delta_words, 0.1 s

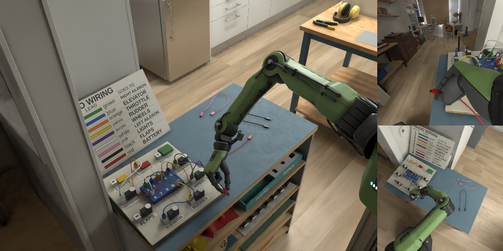R 84 1002 800, 34 78 -52, -85 2 -52, 1, tips 15 35 124, 16 58 125, 6 44 63, -10 42 56. Base. Camera 1941, -3 66 75, 100 4 0

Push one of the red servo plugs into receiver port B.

R left 7 up 36 away 1 tipnear 4 ccw 8 close 1t502509497i502491497m500500500r500499500
